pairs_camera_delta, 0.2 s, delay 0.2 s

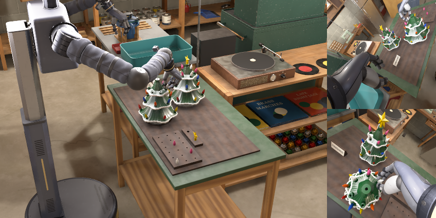R 19 -117 2189, -32 78 54, 81 -7 59, 8, tips 14 34 124, 24 56 126, 6 57 125, -10 42 57, -22 42 52. L -244 -434 2435, 1 86 52, -97 -12 22, 34, tips 15 -22 124, 24 -71 125, 6 -71 125, -10 -40 66, -21 -39 59. Base. Camera 2037, -1 -86 -52

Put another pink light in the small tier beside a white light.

R: position x=+3 y=-7 z=-5 grip=+10 thumb thumb_x=+1 thumb_y=-3 thumb_z=+0 index index_x=+0 index_y=+8 index_z=+0 middle middle_x=+0 middle_y=+6 middle_z=+0 ring ring_x=+0 ring_y=-2 ring_z=+6 little little_x=+0 little_y=-1 little_z=+3 | L: position x=+0 y=+0 z=+0 grip=+1 thumb thumb_x=+0 thumb_y=+0 thumb_z=+0 middle middle_x=+0 middle_y=+0 middle_z=+0 ring ring_x=+0 ring_y=+0 ring_z=-1 little little_x=+0 little_y=+0 little_z=+0 | base forward=+0 left=+0 turn_left=+0.0
